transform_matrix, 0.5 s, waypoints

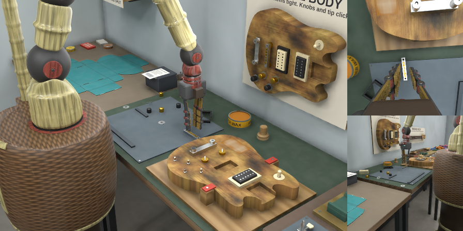R 516 -12 886, 1 0 -100, -99 -13 -1, 27. Base. Camera -165 -1270 1695, 38 79 -47, 90 -44 -2
matrix: 0.129 -0.992 0.013 0.516 -0.992 -0.129 0.000 -0.012 0.002 -0.013 -1.000 0.886; gripper: 0.027
base: 0.000 0.000 0.000

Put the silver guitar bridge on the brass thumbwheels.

matrix: 0.180 -0.983 0.020 0.517 -0.984 -0.180 0.009 -0.006 -0.005 -0.021 -1.000 0.881
